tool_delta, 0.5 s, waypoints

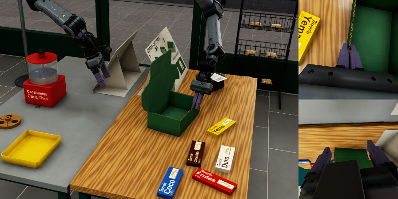R -194 772 1647, 40 92 -4, 10 1 100, 94. L 239 882 1596, -28 81 -52, -88 0 48, 7. Base. Camera 948, 1 47 88, 100 -2 0

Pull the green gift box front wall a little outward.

R500500500 L499501500500500500523
